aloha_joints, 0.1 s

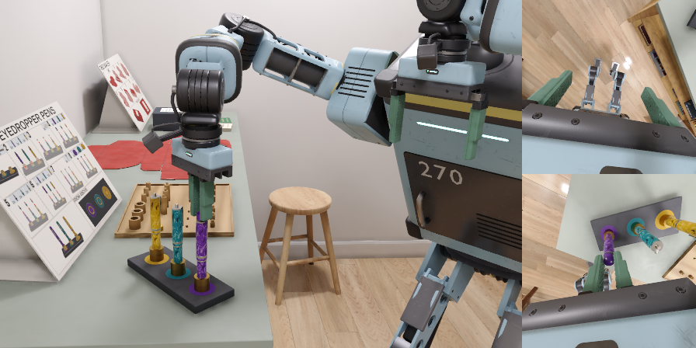R joints -31 140 57 91 112 -78 45, 555 -267 172, 1 -1 -100, -5 -100 1, 16. L joints 149 21 -82 108 -57 98 -89, 363 41 326, 0 0 -100, 0 -100 0, 110. Torso joints 382. Base. Camera 1083 393 526, -68 -66 -32, -71 71 2
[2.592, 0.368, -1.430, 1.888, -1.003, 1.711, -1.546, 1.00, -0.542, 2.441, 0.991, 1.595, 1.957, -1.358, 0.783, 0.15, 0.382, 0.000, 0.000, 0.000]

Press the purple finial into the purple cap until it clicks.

[2.592, 0.367, -1.431, 1.886, -1.004, 1.711, -1.547, 1.00, -0.551, 2.441, 0.986, 1.597, 1.951, -1.345, 0.784, 0.00, 0.382, 0.000, 0.000, 0.000]
